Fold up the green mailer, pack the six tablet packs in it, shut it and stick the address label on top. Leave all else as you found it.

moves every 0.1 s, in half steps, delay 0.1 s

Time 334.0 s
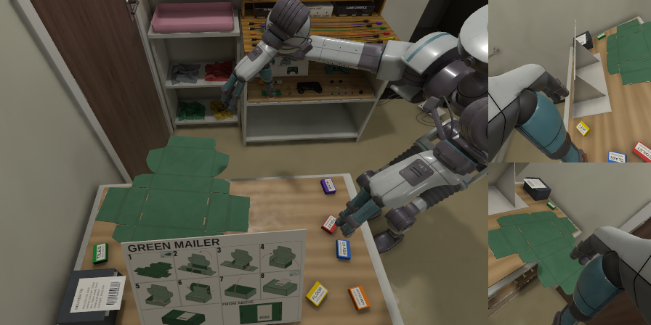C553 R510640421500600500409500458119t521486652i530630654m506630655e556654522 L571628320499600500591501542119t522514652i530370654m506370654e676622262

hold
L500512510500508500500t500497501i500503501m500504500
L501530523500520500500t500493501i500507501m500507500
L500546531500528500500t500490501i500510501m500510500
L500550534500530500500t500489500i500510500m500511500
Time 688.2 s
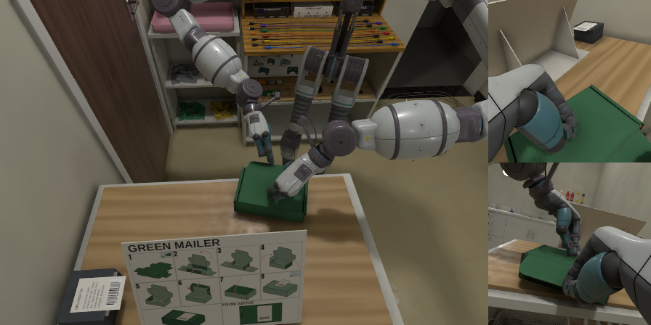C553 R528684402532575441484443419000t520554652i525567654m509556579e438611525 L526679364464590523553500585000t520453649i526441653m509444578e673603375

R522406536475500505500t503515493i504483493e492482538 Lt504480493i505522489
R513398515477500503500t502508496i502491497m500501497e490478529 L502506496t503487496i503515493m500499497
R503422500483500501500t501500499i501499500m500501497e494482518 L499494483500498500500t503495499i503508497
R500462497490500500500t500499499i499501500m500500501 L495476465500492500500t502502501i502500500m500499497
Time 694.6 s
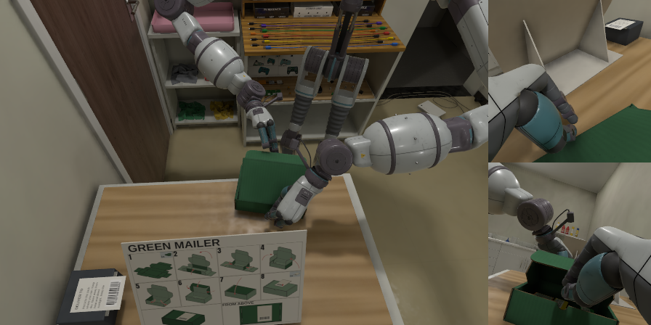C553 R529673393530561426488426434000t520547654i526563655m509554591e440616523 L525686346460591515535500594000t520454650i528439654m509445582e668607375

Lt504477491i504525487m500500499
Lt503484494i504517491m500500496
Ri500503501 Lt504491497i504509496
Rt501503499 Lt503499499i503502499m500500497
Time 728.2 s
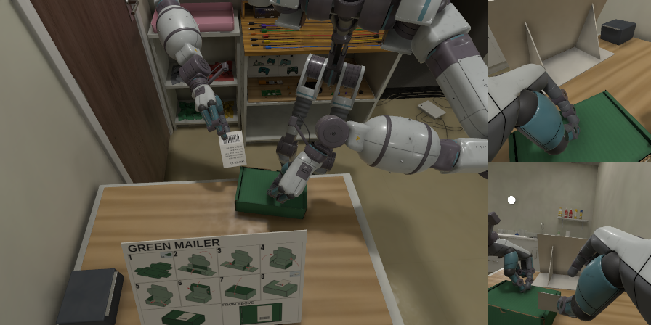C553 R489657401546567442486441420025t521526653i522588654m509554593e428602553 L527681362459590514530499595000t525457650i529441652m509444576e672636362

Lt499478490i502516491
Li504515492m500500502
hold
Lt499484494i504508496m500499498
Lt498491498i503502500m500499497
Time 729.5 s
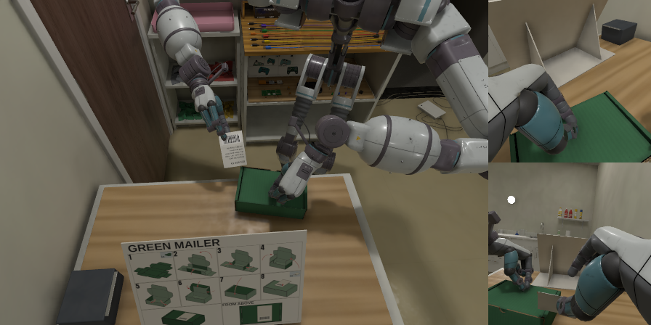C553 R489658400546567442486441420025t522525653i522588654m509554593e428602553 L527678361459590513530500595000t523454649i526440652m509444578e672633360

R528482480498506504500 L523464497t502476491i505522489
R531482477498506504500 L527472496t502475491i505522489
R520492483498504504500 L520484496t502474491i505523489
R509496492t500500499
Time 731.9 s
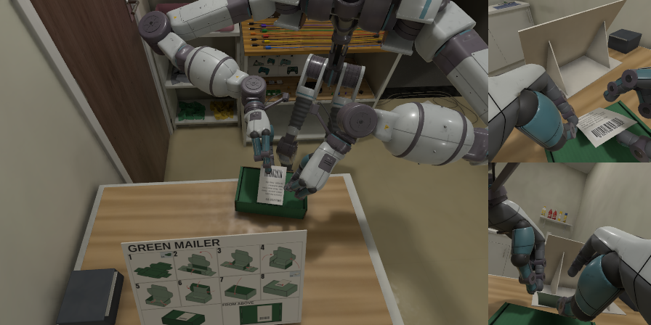C553 R523661371521568430478434429025t522525653i522588654m509554593e427633500 L538667358460591513530500595000t519452650i526440653m509445583e683627363

R502522522e501508517 Lt503494498i503506498m500500497
R502526519t500501500e503512516 Lt502502500i500498500m500499497
R503526516e501512514 Lt500507502i495494502m500499497
R501528514e503512513 L493508501m500500501
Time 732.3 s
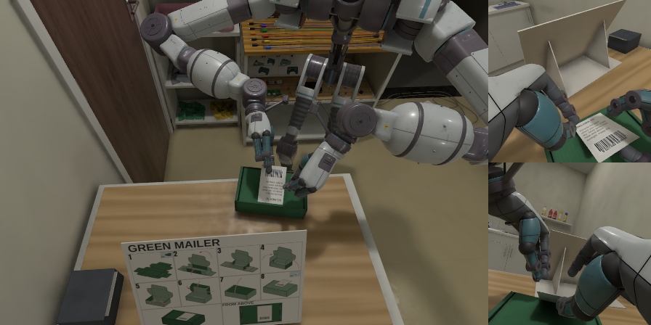C553 R524666375521568430478434429025t522525653i522588654m509554593e427635503 L538667358459591513530500595000t520453650i528438654m509444578e683627363

R501528514e503510510 L477520503t501501500i500501500m500501505
R500528510 L464530506t502486496i503515494m500501506
R501530507 L458538506t504475490i505526487m500501502
R501524504t499500500 L464532504t503478492i503521489m500500498e462516492
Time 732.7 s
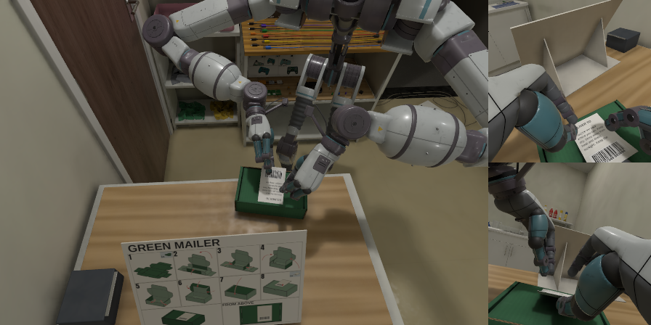C553 R524671378521568430478433429024t522526653i522588654m509554593e428637505 L533671359460591513530500595000t521452650i529440654m509445583e677630361

R500514503t499499501 L481518502t503487495i502513494m500500496e481506495
Lt503495498i503505498
Lt502503501i500498501m500499497
Lt500508502i494492503
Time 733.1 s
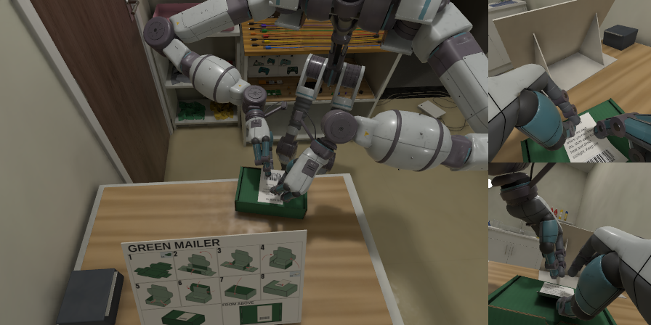C553 R524674378521568430478434429026t521525654i522588654m509554593e428638506 L529674359460591513530500595000t519451649i530440654m509445578e675631361

R500500500 Lm500500501
Rt500500499 L498502501t501503501i500498500m500501504
L497508515t501502501i499498500m500501506
L497512531t501505502i498491501m500501508
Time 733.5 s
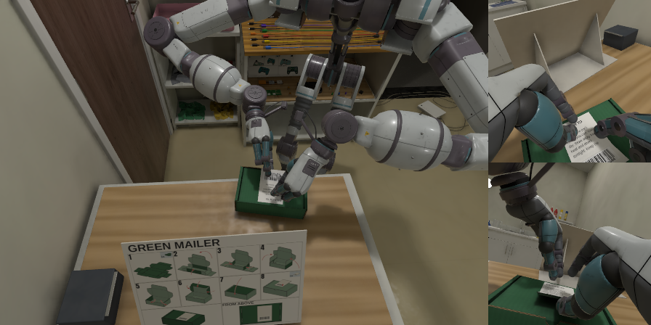C553 R524674378521568430478434429025t521525653i522588654m509554593e428638506 L529674360459591513530500595000t520457651i528435655m509445582e675632361

L497512528t500507502i497486501m500502510
R500500500 Lt500505501i497488500m500500509
R500502500 L498512501i498493499
L500524500i499498499
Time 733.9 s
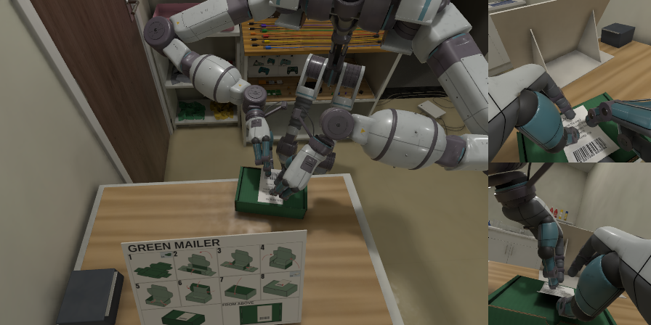C553 R524674378521568430478434429026t521525653i522588654m509554593e428638506 L529676364459591513530500595009t520463653i525421656m509446592e674634361

R500504500 L500528500t501500500
L500520500
R500500500 L500518500
L500522503t501495499i500505499m500500498
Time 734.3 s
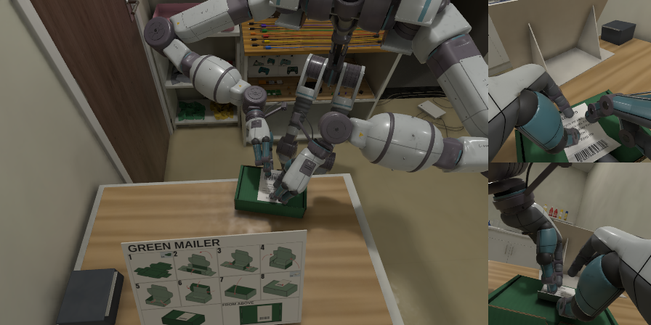C553 R524674378521568430478433429026t521525653i522588654m509554593e428638506 L529679364459590512530500595009t521463653i524422655m509445593e674636362

Rt501501500 Lt501489498i501511497m500501496e497502500
L498522501t502483496i502517495
Lm500500496
Lt498507502i498490503m500499503
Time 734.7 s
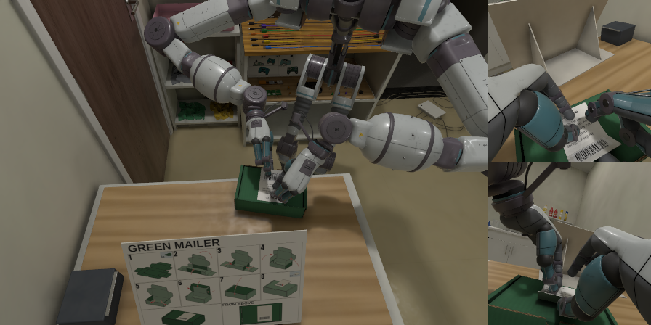C553 R524674378521568430478433429025t521525653i522588654m509554593e428638506 L529680364459590513530500595000t524454651i526435651m509446589e674635362

Rt502500500 Lt496512503
Lt495514504
Lt495514503i498488503
Lt495515503i498487503
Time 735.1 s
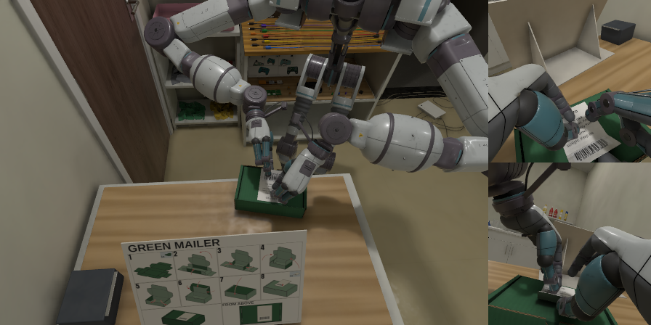C553 R524674378521568430478433429025t521525653i522588654m509554593e428638506 L529680364459590513530500595000t524455651i525430653m509445592e674635362

R500500500504500499500 Lt494516503i497487503
R500502500512500498500t500501500 Lt494515503i497486503
R498502501516500497500 L500520500t494514503i498486503
R498502501517500499500t499502500 Lt494514502i498486503
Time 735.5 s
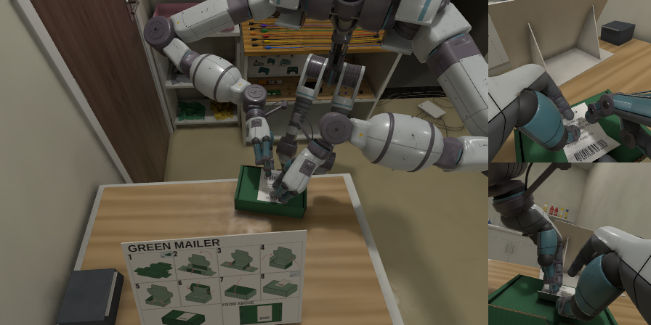C553 R524674379522571433477437426025t522525653i522588654m509554593e428636505 L529680364459590513530500595006t523461653i524425654m509445592e674635362

R500502503517500499500t499502500
R500502503517500499500 L501522502500500497500t494512501i498487502
R498504501512500498500t500501500 Lt494510501
R499502498 Lt493509501
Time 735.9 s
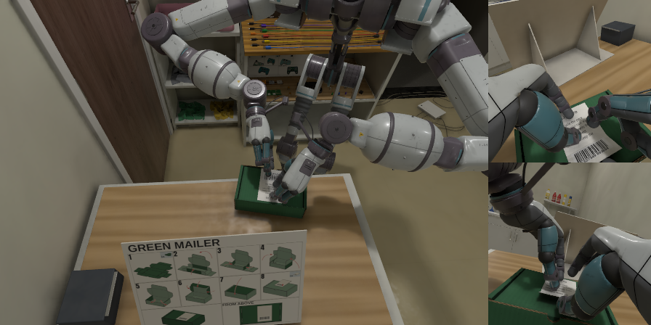C553 R524675380523578441477446419023t521527653i522588654m509554593e427633503 L529679364459590513530501595011t522465654i524422655m509445592e674635362

Lt493508501i497488502
hold
Lt493506500
L500524497
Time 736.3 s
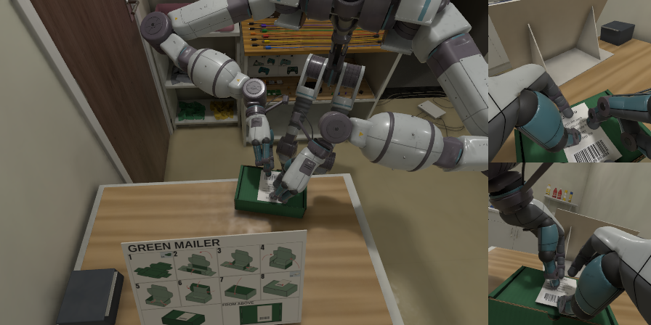C553 R524675380523578442476446419023t521528653i522588654m509554593e427633503 L529679364459590513530501595012t521465654i523421655m509445592e674635362

Lt494505500
R498504494
Lt494503500i498490502
hold
R497502497 Lt494502500
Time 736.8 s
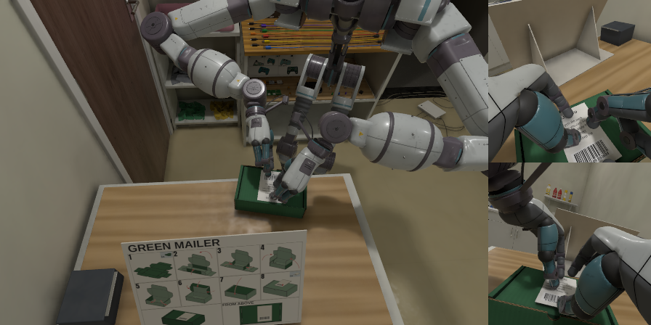C553 R524675380523578442476446419023t521528653i522588654m509554593e427633503 L529679364459590512530501595012t521466654i523421655m509445592e674635362

Lt494501500
hold
R497496500 Lt494500500i498490502
R495484507e494480505 Lt494500500
R476468512t500496500i499504500 Lt494499500
